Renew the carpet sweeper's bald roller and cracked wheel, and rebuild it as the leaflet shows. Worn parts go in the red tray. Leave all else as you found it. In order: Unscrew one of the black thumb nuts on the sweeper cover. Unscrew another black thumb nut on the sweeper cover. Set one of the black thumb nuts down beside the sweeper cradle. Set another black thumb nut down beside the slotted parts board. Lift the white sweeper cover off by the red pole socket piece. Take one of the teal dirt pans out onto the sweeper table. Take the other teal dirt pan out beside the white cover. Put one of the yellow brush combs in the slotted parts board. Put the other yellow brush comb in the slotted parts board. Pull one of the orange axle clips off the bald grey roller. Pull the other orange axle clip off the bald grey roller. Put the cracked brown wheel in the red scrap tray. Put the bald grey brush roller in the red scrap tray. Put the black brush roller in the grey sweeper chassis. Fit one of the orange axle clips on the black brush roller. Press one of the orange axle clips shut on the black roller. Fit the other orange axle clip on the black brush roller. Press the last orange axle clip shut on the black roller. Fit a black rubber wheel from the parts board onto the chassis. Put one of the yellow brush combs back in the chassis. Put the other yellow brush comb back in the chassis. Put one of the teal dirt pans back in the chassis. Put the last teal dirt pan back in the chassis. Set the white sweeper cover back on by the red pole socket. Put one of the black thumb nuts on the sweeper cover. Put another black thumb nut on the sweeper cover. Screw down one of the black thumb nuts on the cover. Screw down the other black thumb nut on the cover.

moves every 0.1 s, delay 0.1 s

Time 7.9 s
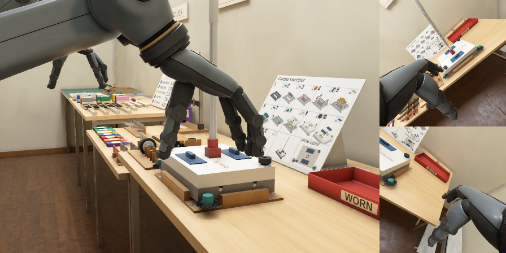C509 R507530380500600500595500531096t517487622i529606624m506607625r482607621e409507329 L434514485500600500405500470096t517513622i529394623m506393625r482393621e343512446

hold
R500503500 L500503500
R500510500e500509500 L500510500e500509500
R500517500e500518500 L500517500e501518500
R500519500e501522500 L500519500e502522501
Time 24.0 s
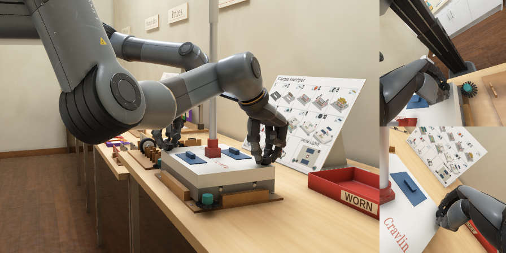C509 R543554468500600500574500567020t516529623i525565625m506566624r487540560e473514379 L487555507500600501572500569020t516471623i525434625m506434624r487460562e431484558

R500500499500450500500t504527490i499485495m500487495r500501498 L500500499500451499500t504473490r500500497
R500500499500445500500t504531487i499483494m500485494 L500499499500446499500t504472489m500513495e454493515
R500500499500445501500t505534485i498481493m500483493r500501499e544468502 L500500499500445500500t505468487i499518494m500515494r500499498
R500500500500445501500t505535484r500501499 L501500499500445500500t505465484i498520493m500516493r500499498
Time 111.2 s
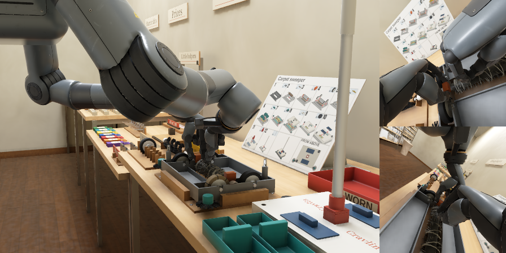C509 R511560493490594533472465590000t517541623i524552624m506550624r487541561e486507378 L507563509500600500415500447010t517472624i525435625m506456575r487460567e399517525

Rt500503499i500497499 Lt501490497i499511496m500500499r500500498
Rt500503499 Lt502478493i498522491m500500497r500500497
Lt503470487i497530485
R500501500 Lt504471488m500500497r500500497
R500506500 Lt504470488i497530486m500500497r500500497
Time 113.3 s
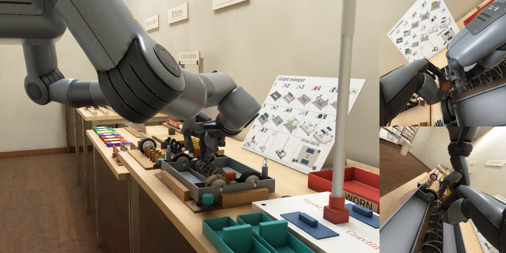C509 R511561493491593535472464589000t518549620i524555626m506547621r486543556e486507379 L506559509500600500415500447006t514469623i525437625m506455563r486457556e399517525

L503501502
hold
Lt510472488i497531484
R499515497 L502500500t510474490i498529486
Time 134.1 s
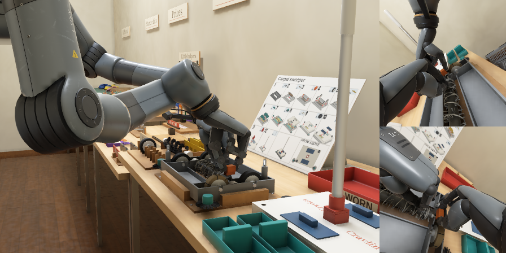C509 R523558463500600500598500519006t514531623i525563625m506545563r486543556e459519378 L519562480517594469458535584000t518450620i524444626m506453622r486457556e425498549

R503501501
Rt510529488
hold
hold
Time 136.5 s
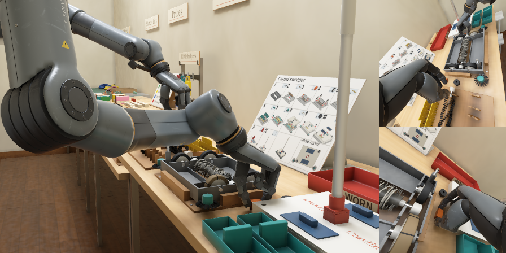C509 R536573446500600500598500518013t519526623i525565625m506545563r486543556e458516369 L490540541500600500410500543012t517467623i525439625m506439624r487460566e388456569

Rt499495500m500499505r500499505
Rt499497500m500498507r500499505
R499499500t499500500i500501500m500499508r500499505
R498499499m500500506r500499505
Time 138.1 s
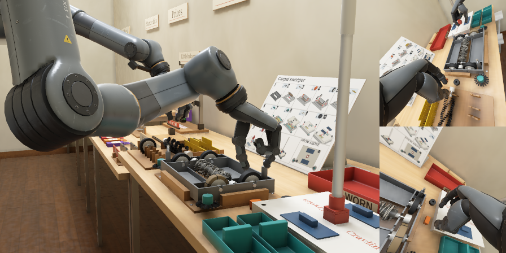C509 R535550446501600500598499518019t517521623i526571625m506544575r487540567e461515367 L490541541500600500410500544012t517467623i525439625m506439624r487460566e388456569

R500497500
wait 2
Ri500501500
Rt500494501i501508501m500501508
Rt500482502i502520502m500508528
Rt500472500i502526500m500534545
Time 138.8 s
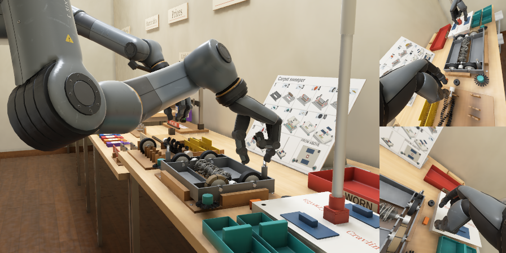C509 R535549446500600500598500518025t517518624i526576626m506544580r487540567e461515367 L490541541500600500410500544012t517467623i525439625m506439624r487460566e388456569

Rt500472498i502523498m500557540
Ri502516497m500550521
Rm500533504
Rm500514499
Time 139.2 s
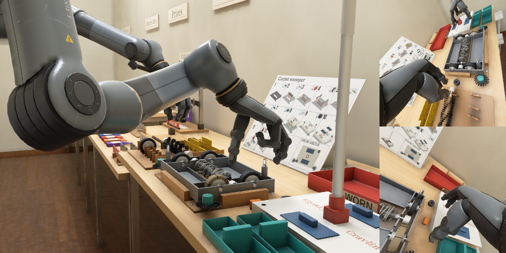C509 R535549446500600500598500518091t517491623i529602625m506593625r487540567e461515367 L490541541500600500410500544012t517467623i525439625m506439624r487460566e388456569

Ri500502499
Rt500499500
hold
R499500501500497500500t500511502i500498500m500495500
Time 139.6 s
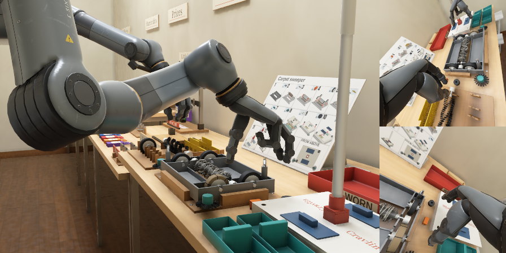C509 R535549446500600500598500518096t517487622i529602625m506607624r487540567e461515367 L490541541500600500410500544012t517467623i525439625m506439624r487460566e388456569

R495499502500488500500t500517502i499493500m500490500
R492498503500480500500t500517501i499490499m500487500
R490498504500475500500t500512500i499492499m500487500
R489497505500473501500t500511500i499492499m500488500
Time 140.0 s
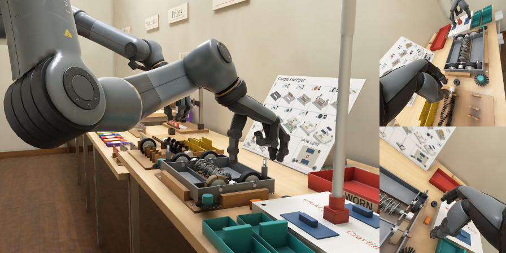C509 R533549447501600500592499538074t517504624i528592625m506595624r487540567e463511361 L490541541500600500410500544012t517467623i525439625m506439624r487460566e388456569

R489497506500473501500t500514500i499490500m500488500
R489497506500473500500t500516500i499488500m500488500
R489497505500472500500i499488500m500488500
R489497505500472501500t500502500i499488500m500488500
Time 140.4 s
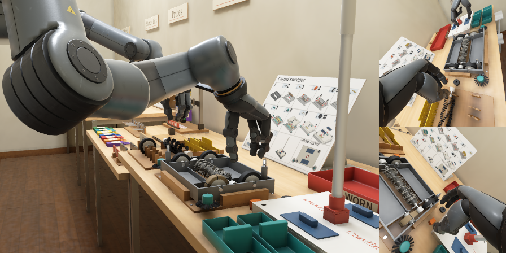C509 R529548449501600500573500568049t517517624i527582625m506582624r487540567e467506354 L490541541500600500410500544012t517467623i525439625m506439624r487460566e388456569

R489497505500473501500t500501500i500495500m500495500
R490497505500473501500t500501500i500495500m500495500
R490497506500473501500i500499500m500499500
R490498506500472501500t500499500
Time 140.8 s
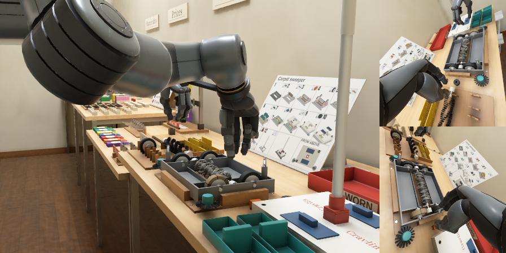C509 R523546452500600500534500594033t517522624i526572625m506572624r487540567e478494348 L490541541500600500410500544012t517467623i525439625m506439624r487460566e388456569

R491498505501472500500t500502500i500498500m500499500
R491499504500472501500t500507498i500496499m500497499r500500498
R492501504500473501500t500501500i500499500m500499500r500499500
R493503504500474501500r500500501
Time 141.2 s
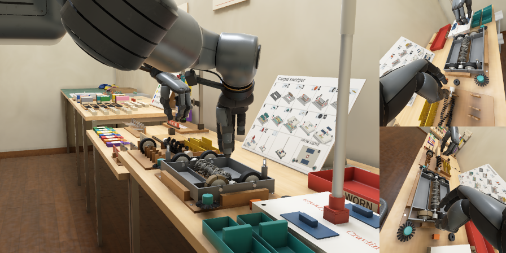C509 R519546454500600500493500600027t517526623i526569624m506569624r487540566e488487350 L490541541500600500410500544012t517467623i525439625m506439624r487460566e388456569

R492505504500476501500t500497501r500500501
R491509504500480500500
R492516503500489500500
R495519502
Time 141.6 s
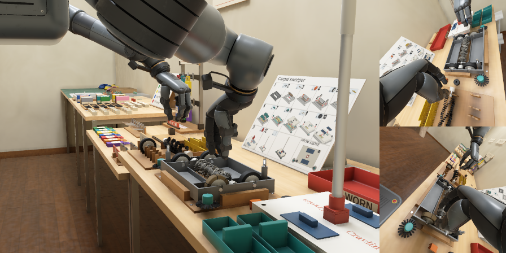C509 R516548455500600500463500593030t517524624i526570625m506570624r487540567e492487353 L490541541500600500410500544012t517467623i525439625m506439624r487460566e388456569

R497513501
R499506500
hold
hold
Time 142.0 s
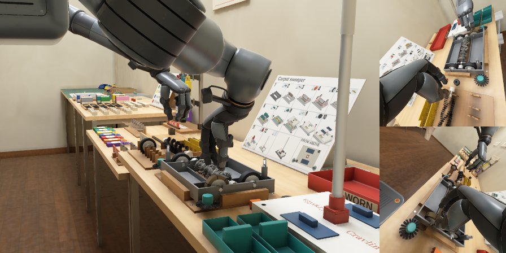C509 R514554456500600500461500592030t517524624i526570625m506570624r487540567e491489355 L490541541500600500410500544012t517467623i525439625m506439624r487460566e388456569

R500500500
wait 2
R500507500
R500514500
R500516500
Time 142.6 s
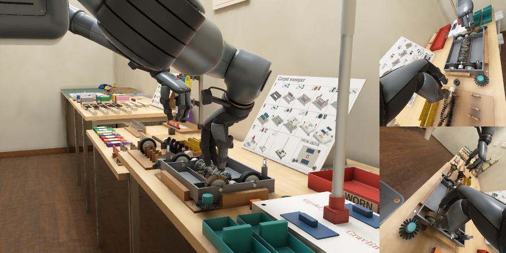C509 R514556456500600500461500592030t517524624i526570625m506570624r487540567e491490356 L490541541500600500410500544012t517467623i525439625m506439624r487460566e388456569

R500513500t500504500i500497500m500498500
R500510500t500506500i500495500m500496500
R500506500i500495500m500495500
R500504500t500505500i499495500m500495500
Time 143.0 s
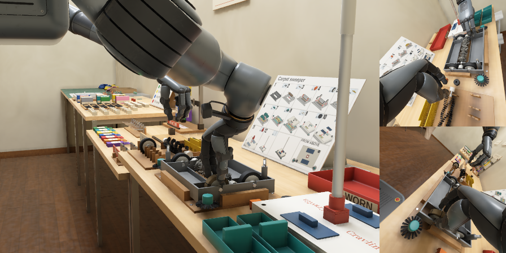C509 R514561456500600500461500592025t517526624i525568625m506568624r487540567e490492357 L490541541500600500410500544012t517467623i525439625m506439624r487460566e388456569

Rt500504500i499495500m500495500
Rt500505500i499495500m500495500
Rt500505500i499494500m500495500
R500500499t500500499i500499500m500495500
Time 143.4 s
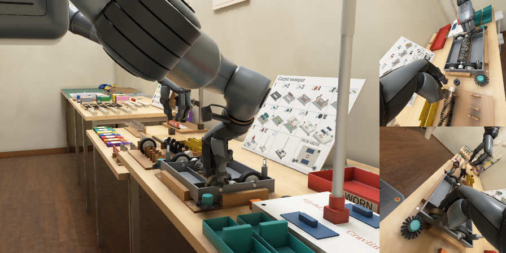C509 R514562456500600500461500592014t517532624i525562625m506562625r487540567e490492357 L490541541500600500410500544012t517467623i525439625m506439624r487460566e388456569

Rt501507498i500496499m500498499r500500499
Rt501514495i499493497m500496497r500500497
Rt502520493i499490496m500493496
R500499500t502519494r500500497
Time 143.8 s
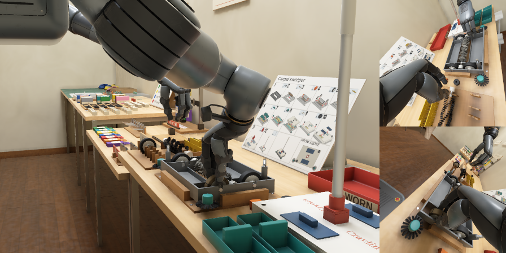C509 R514562456500600500461500592011t517533623i525561625m506561624r487540565e490492357 L490541541500600500410500544012t517467623i525439625m506439624r487460566e388456569

R500491500m500492497r500500497
R500482500r500500497
R500474500r500500497
R501467501500501500500
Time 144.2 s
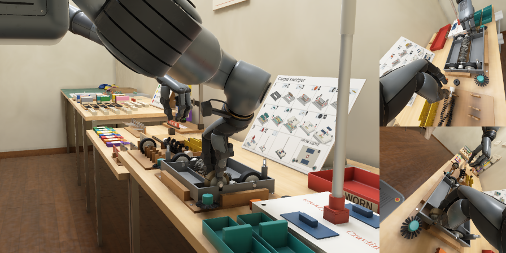C509 R514559456500600500461500592011t516534623i525561625m506561624r487540562e491491356 L490541541500600500410500544012t517467623i525439625m506439624r487460566e388456569

R504462501500502500500r500501497
R510462501500505500500
R519473502501513500500
R527487503502521500500r500501498
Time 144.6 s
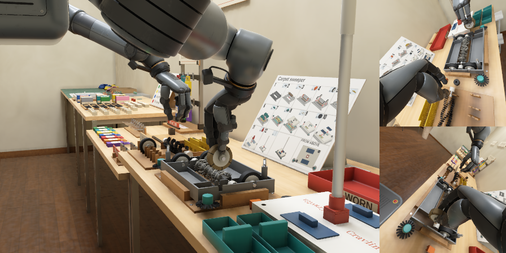C509 R518542456500600500467500594011t516534623i525561625m506561624r487541558e493485353 L490541541500600500410500544012t517467623i525439625m506439624r487460566e388456569

R532496503502525499500
R535498503503525498500
R535499504503525498500
R535499504502525499500
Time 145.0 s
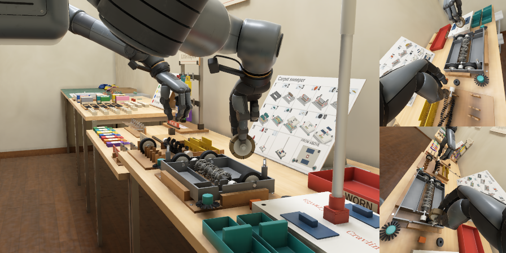C509 R532540458502600503503496600011t516534623i525561625m506561624r487542556e491488354 L490541541500600500410500544012t517467623i525439625m506439624r487460566e388456569

R534498504502525499500
R535498504503525498500
R535499503503525498500
R534499503502525498500
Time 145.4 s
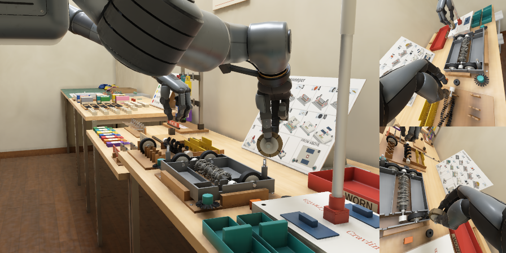C509 R545539460504600505535493593011t516534623i525561625m506561624r487542556e491492357 L490541541500600500410500544012t517467623i525439625m506439624r487460566e388456569

R534499503502525498500
R535498504502525498500
R535498504502525498500
R534499505502525498500
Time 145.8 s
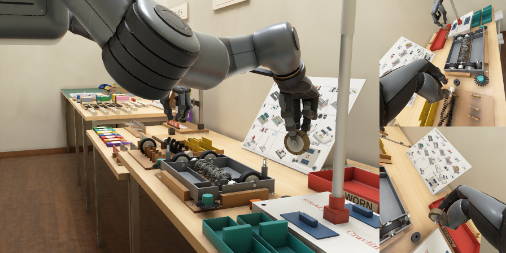C509 R561538461508599507567490574011t516534623i525561625m506561624r487542556e490499366 L490541541500600500410500544012t517467623i525439625m506439624r487460566e388456569

R531501504502525498500
R528502503502524498500
R521508503501516498500
R513513502500508499500
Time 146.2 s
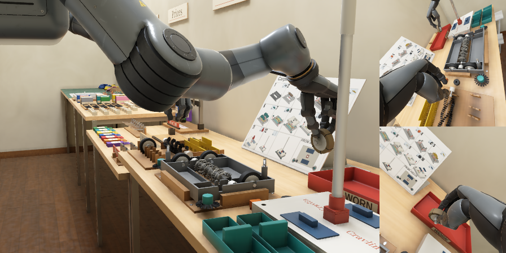C509 R576539463512599506590486542011t516534623i525561625m506561624r487542556e491504381 L490541541500600500410500544012t517467623i525439625m506439624r487460566e388456569

R506510501
R502505500
hold
hold
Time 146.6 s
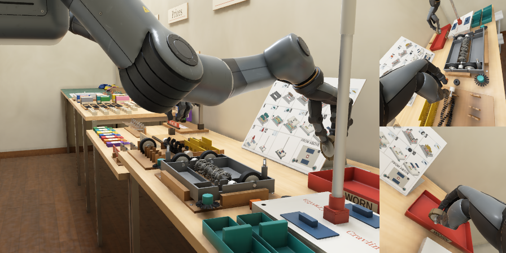C509 R578542464513599506591486538011t516534623i525561625m506561624r487542556e491504383 L490541541500600500410500544012t517467623i525439625m506439624r487460566e388456569

hold
R500500500
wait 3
B504500500
R500500500 B515500500
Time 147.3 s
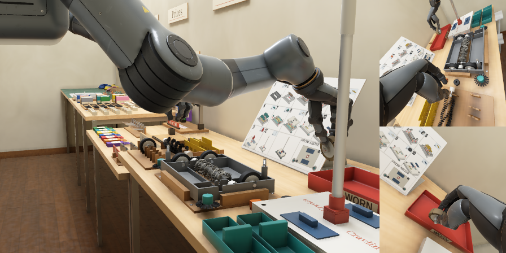C509 R578542464513599506591486538011t516534623i525561625m506561624r487542556e491504383 L490541541500600500410500544012t517467623i525439625m506439624r487460566e388456569

B525500500
Rt503517494m500491496r500501500 B526500499
B516500498
hold
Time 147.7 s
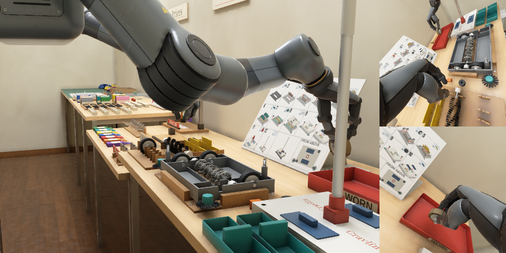C509 R588543468512599505591486538011t517533623i525561625m506561624r486543556e501504387 L499541545499600500410499543012t517467623i525439625m506439624r487460566e397456572

hold
hold
hold
hold
